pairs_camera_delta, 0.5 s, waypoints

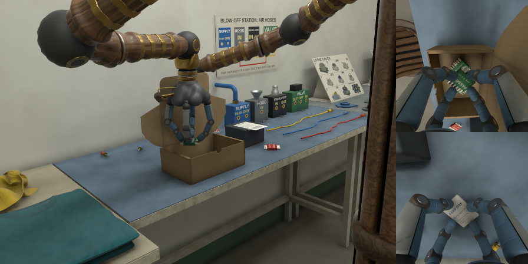R 0 15 1474, 4 96 27, -99 1 12, 55, tips 0 -38 177, 27 -1 177, 0 37 178, -32 -1 177. L -25 13 1105, 3 95 30, -99 0 11, 41, tips 0 29 178, 26 0 177, 0 -31 179, -29 1 177. Base. Camera 436, -4 -96 -27

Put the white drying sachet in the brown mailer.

R: position x=+2 y=-2 z=-1 rotation rx=+0.0 ry=+0.1 rz=-0.2 grip=-15 thumb thumb_x=+0 thumb_y=+6 thumb_z=-2 index index_x=-11 index_y=+1 index_z=-5 middle middle_x=+0 middle_y=-13 middle_z=-4 ring ring_x=+11 ring_y=+1 ring_z=-4 | L: position x=+11 y=+63 z=+24 rotation rx=-1.9 ry=-0.5 rz=-0.9 grip=-15 thumb thumb_x=+0 thumb_y=-10 thumb_z=-5 index index_x=-11 index_y=+0 index_z=-6 middle middle_x=+0 middle_y=+16 middle_z=-7 ring ring_x=+11 ring_y=-1 ring_z=-5 | base forward=+0 left=+1 turn_left=+0.0
